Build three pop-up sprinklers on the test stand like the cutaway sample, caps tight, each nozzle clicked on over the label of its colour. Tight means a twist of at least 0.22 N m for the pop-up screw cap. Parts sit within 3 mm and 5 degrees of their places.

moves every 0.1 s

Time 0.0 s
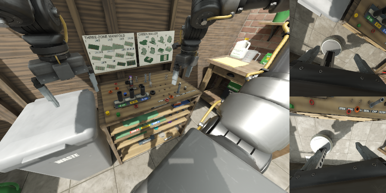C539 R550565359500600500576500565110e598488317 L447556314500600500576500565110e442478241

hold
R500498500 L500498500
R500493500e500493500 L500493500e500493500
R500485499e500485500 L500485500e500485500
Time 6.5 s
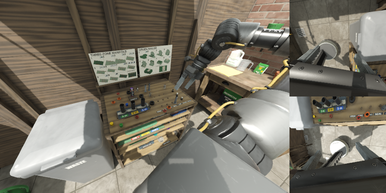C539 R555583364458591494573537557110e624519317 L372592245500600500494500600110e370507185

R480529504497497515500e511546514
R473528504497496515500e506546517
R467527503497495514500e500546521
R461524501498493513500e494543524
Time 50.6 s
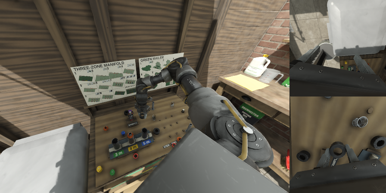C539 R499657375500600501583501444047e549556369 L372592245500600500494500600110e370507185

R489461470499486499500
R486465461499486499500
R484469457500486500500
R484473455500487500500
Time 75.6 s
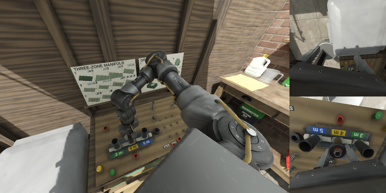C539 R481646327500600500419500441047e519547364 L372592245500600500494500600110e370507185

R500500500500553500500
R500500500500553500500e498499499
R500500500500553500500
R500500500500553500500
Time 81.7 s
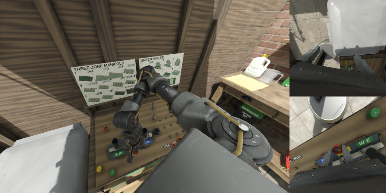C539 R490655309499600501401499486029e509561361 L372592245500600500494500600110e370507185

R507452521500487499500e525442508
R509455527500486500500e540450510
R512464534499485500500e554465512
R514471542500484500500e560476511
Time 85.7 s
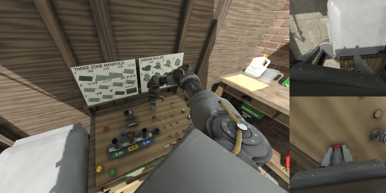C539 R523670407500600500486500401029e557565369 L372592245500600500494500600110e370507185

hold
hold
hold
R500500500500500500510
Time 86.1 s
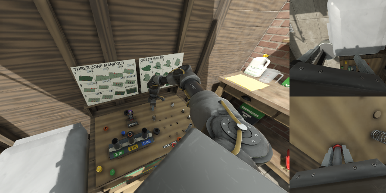C539 R523669407500600500486500401029e558565369 L372592245500600500494500600110e370507185

R500500500500500500509
hold
hold
R500497500
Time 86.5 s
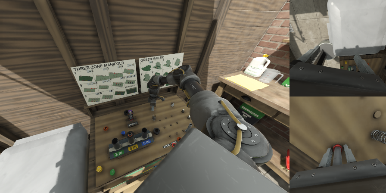C539 R523669407500600500486500401038e557565369 L372592245500600500494500600110e370507185

R500491500
R501480500500500500503
R501467500
R501457500500501500500
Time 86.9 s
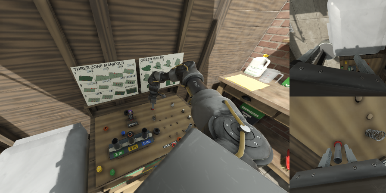C539 R523659407500600501485501401041e560560369 L372592245500600500494500600110e370507185

R503451500
R506450501500502500500
R509451502
R515458503499502500500
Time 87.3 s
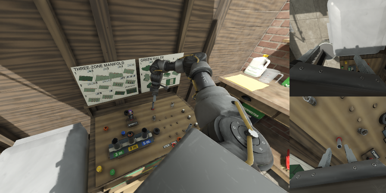C539 R526638408500600501483501401041e567549367 L372592245500600500494500600110e370507185

R522470504499503500500
R530484507
R537497508500503499500
R542507509500504500500
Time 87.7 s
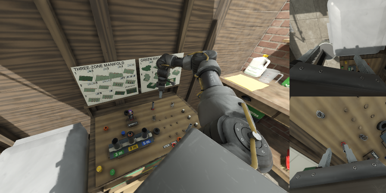C539 R540633410500600500479500402041e575546365 L372592245500600500494500600110e370507185

R545514510500503500500
R547519510500503500500
R546521510500503500500
R543524510500504500500e511511497
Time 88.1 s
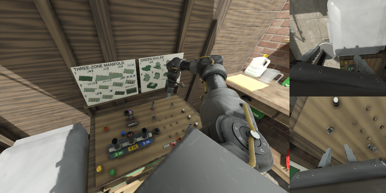C539 R559641415499600500474500403041e584551363 L372592245500600500494500600110e370507185

R540527509500504499500
R531527507500504499500
R518523504501503500500
R508515502501502500500
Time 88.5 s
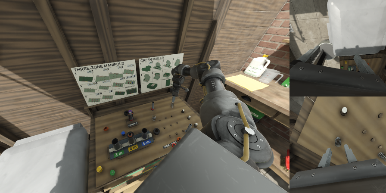C539 R571652417500600500469500405041e585557362 L372593245500600500494500600110e370507185

R503507500
hold
hold
R500499500
hold
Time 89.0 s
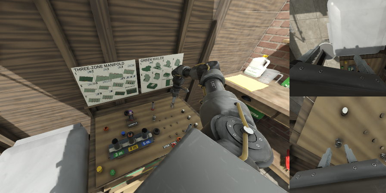C539 R571653417500600500469500405041e585558362 L372593245500600500494500600110e370507185

hold
hold
R500510498
R500520497
R500524498
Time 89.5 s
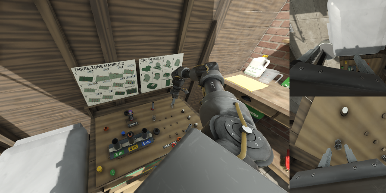C539 R571657417500600500469500405041e584560363 L372593245500600500494500600110e370507185

R500521500
R500514500
R500506500
R500501499
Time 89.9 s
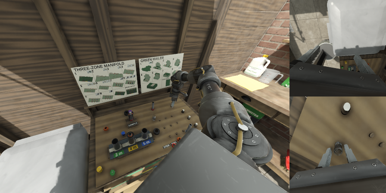C539 R571664416500600500469500405041e583564363 L372593245500600500494500600110e370507185

hold
hold
R500500500500500500480
hold
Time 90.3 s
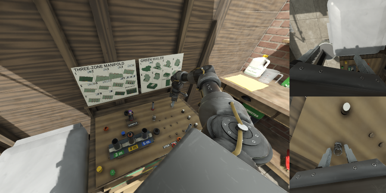C539 R571664416500600500469500405041e583564363 L372593245500600500494500600110e370507185

hold
hold
hold
hold
R500499500500500500495
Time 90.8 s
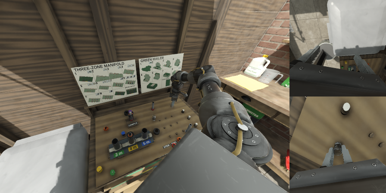C539 R571664416500600500469500405025e583564363 L372593245500600500494500600110e370507185

R500496500
R499491500
R493481498500499500500
R484473496500497500500
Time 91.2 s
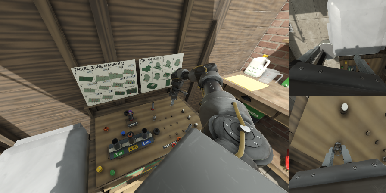C539 R569658416500600501470501405025e584561363 L372593245500600500494500600110e370507185

R471470493499496500500
R460470492499496500500
R454472491500496500500
R452474491500496500500
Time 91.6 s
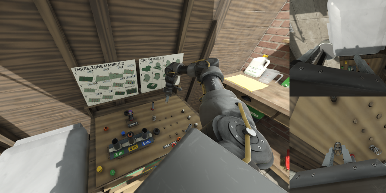C539 R552646413500600501476501403025e582554363 L372593245500600500494500600110e370507185

R452476490499497500500
R453477490499497500500
R452477490500496500500
R455479491500496500500
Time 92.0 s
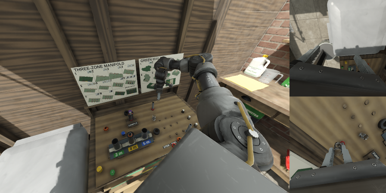C539 R532636409500600500481500402025e573549366 L372593245500600500494500600110e370507185

R464485492500496501500e478486503
R476492495500496501500e482489502
R489497498500497500500
R497499499
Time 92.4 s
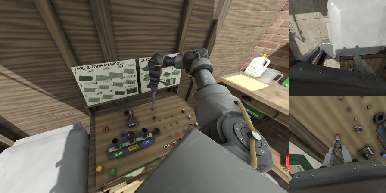C539 R523632407500600500485500401025e566544367 L373592245500600500494500600110e370507185

hold
hold
hold
hold
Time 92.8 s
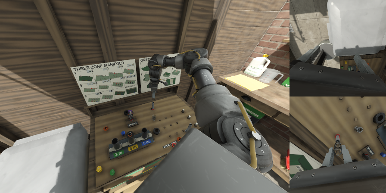C539 R523632407500600500485500401025e565544367 L372592245500600500494500600110e370507185

hold
hold
R501507501
R502514501
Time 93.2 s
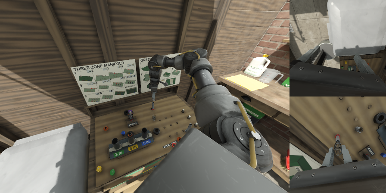C539 R523634407500600500485500401025e565545367 L372592245500600500494500600110e370507185

R501518500
R501518500
R501519500
R500522500
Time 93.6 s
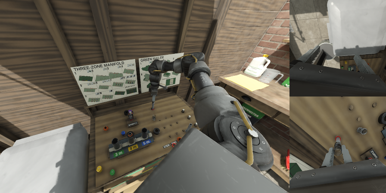C539 R524642407500600500485500401025e565549368 L372592245500600500494500600110e370507185

R500531500
R500539500
R500537500
R500529500
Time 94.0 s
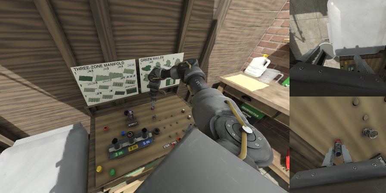C539 R524657407500600500485500401025e562557368 L372592245500600500494500600110e370507185

R500516499
R500505499
hold
R500500500
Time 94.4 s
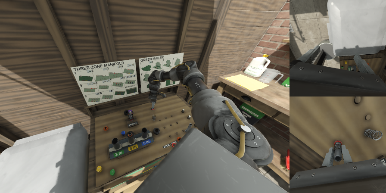C539 R523660407500600500485500401025e561560369 L372592245500600500494500600110e370507185

hold
hold
hold
R500500500500500500511
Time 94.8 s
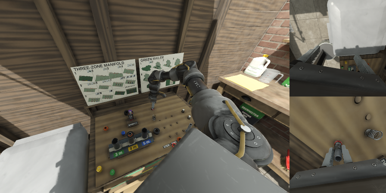C539 R523660407500600500485500401025e561560369 L372592245500600500494500600110e370507185

hold
hold
hold
R500497500
R500490500
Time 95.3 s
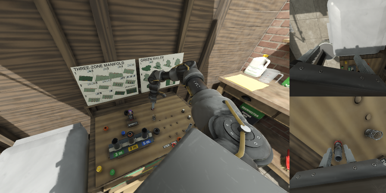C539 R523659407500600500485500401036e561560369 L372592245500600500494500600110e370507185

R500485500
R499484499
R499487499
R500493500
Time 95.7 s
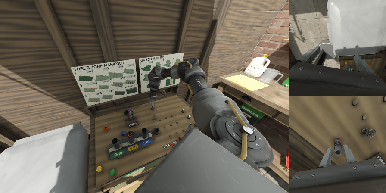C539 R523653407500600500485500401036e562556369 L372592245500600500494500600110e370507185

hold
hold
R500500500500500500477
hold
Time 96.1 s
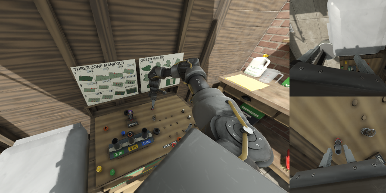C539 R523653407500600500485500401036e562556368 L372592245500600500494500600110e370507185

hold
hold
hold
R500497500
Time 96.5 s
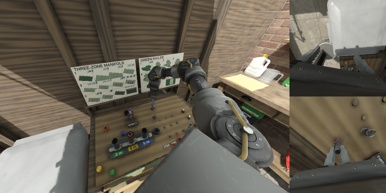C539 R523653407500600500485500401018e562556369 L372592245500600500494500600110e370507185

R500493499500500500494
R495485494
R490478487500499500500
R481475476e501484499
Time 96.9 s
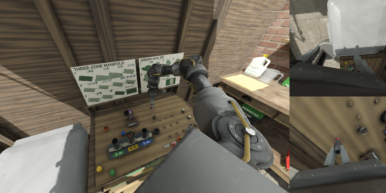C539 R520646403500600500486500401018e564553368 L372592245500600500494500600110e370507185

R474476466499499500500e499482499
R469478461499498500500e493487500
R468481460e490489500
R467483460e484486500
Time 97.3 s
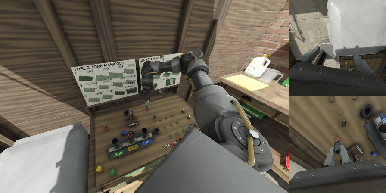C539 R507636387500600500488500401018e562546368 L372592245500600500494500600110e370506185

R468484459499499500500e479484500
R467484458e475482499
R467485458500499500500e472487499
R467486458e470487498
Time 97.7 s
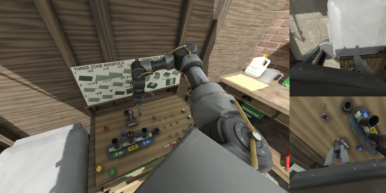C539 R493630370500600500489500401018e551540368 L372592245500600500494500600110e370507185

R467485458e465480495
R467486459499499500500e463481493
R468486459e463486492
R467486458e462489491
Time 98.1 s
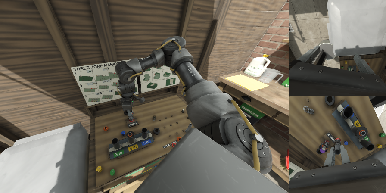C539 R479624352500600500490500400018e536533365 L372592245500600500494500600110e370507185

R467486459500499500500e461489489
R467486459e460489486
R468486459500499500500e460488483
R467486459e461489482
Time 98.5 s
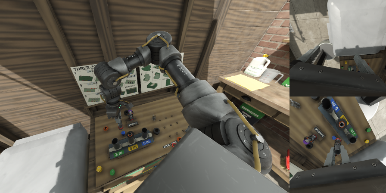C539 R465618334500600500491500400018e518528359 L372592245500600500494500600110e370507185

R469487460499498500500e462481476
R475492468e469483478
R484499479500498501500e479493485
R492502489500499501500
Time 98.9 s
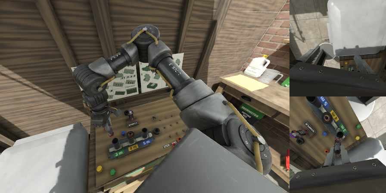C539 R455616323500600500494500400018e505523351 L373592246500600500494500600110e371507186

hold
R500500501
hold
hold
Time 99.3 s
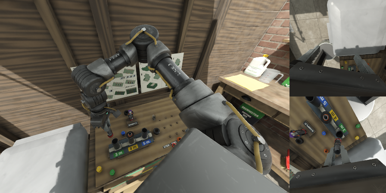C539 R455616322500600500494500400018e504523350 L372592245500600500494500600110e370507185

B500500494
B500500481
R501500501 B500500464
L502499503 B500500449
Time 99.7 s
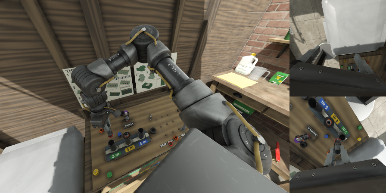C539 R455616322500600500494500400018e502523351 L373592246500600501494499600110e371507183

R503500503 B500500439
L502499503 B500500433
B500500430
R501500499 B500500433
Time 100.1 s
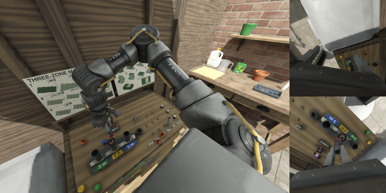C539 R455616322500600500494500400018e501523350 L373592246500600500494500600110e371506182

B500500438
B500500448
L500500499 B500500459
R499499498 B500500474
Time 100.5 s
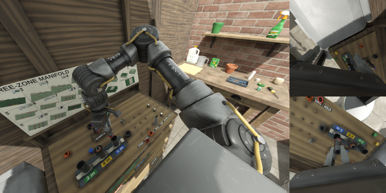C540 R455616322500600500494500400018e503523350 L373592246500600500494500600110e370506184

L499500498 B500500490
R498499498 L499500496
hold
hold
